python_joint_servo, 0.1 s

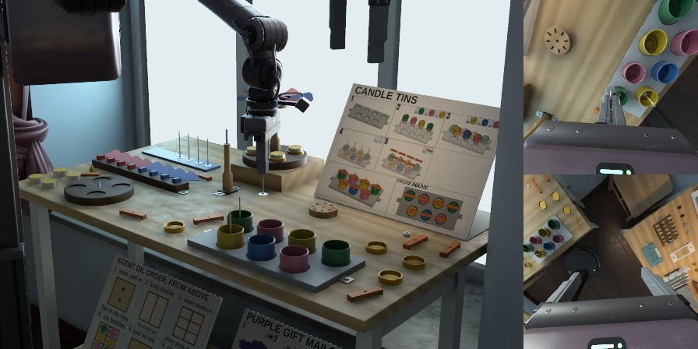R joints 0 138 -4 101 -74 46 106, 395 -468 496, 0 0 -100, 0 -100 0, 110. L joints 85 25 -111 94 -67 -6 -59, 454 95 149, 0 0 -100, -59 -80 0, 2. Torso joints 896. Base. Camera -75 -1451 665, 31 90 -31, 95 -32 0
right.servo_j([-0.003, 2.402, -0.073, 1.761, -1.292, 0.798, 1.849])
right.gripper.move(0.110)
left.servo_j([1.485, 0.441, -1.933, 1.633, -1.174, -0.108, -1.021])
left.gripper.move(0.002)
torso.move(0.896)
base.move(0.000, 0.000, 0.000)

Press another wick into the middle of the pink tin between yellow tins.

right.servo_j([0.001, 2.403, -0.068, 1.769, -1.294, 0.798, 1.856])
left.servo_j([1.486, 0.446, -1.934, 1.637, -1.173, -0.109, -1.024])
left.gripper.move(0.000)
base.move(0.000, -0.001, -0.001)
